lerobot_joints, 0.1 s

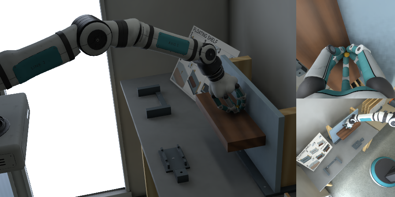R joints -18 70 48 -13 36 98, 865 223 207, 46 1 -89, 28 -95 14, 17, tips 0 -14 147, 16 -5 148, 11 15 148, -9 14 147, -13 -4 146. Torso joints 899. Base. Camera 364 -1113 1002, 12 88 -46, 98 -18 -9
{"j1.pos": -17.7, "j2.pos": 70.2, "j3.pos": 47.9, "j4.pos": -12.9, "j5.pos": 36.1, "j6.pos": 98.2, "grip.pos": 11, "thumb_x.pos": 0.0, "thumb_y.pos": -14.3, "thumb_z.pos": 146.7, "index_x.pos": 16.2, "index_y.pos": -4.8, "index_z.pos": 147.5, "middle_x.pos": 10.8, "middle_y.pos": 14.7, "middle_z.pos": 147.9, "ring_x.pos": -8.9, "ring_y.pos": 14.0, "ring_z.pos": 146.7, "little_x.pos": -13.5, "little_y.pos": -4.5, "little_z.pos": 146.1, "t1.pos": 898.8, "forward.pos": 0.0, "left.pos": 0.0, "turn_left.pos": 0.0}

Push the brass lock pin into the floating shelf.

{"j1.pos": -17.9, "j2.pos": 69.0, "j3.pos": 48.9, "j4.pos": -13.4, "j5.pos": 36.4, "j6.pos": 98.6, "grip.pos": 11, "thumb_x.pos": 0.0, "thumb_y.pos": -14.0, "thumb_z.pos": 146.2, "index_x.pos": 15.6, "index_y.pos": -4.3, "index_z.pos": 146.9, "middle_x.pos": 10.8, "middle_y.pos": 14.6, "middle_z.pos": 146.9, "ring_x.pos": -9.8, "ring_y.pos": 13.9, "ring_z.pos": 146.2, "little_x.pos": -14.3, "little_y.pos": -4.9, "little_z.pos": 145.4, "t1.pos": 898.8, "forward.pos": -0.1, "left.pos": 0.1, "turn_left.pos": 0.0}
